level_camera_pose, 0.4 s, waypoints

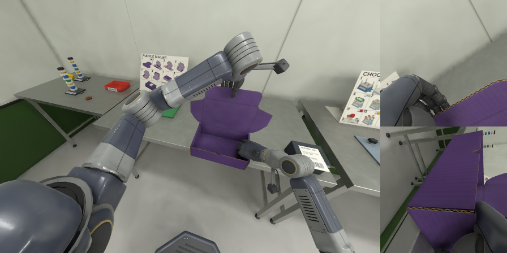R 273 514 374, 26 72 64, -92 -1 39, 5, tips 14 39 123, 20 58 124, 4 60 125, -13 61 121, -27 63 109. L 173 246 472, 8 97 24, -21 26 -94, 20, tips 15 -31 124, 21 -65 125, 4 -66 125, -12 -64 121, -28 -65 109. Base. Head 17 43. Camera 1335, 0 68 74, 100 0 0
R568628343526572564408499539005t500500500i500500500m500500500r500500500l500500500 L543562368508597524479526406020t500500500i500500500m500500500r500500500l500500500 B500500500 E500500

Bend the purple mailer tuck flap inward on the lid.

R568632344527571565408500539000t503514495i500494498m500496498r500499500 L543564368509596526479527406011t500497500i500504500m500505500r500503500l500503500
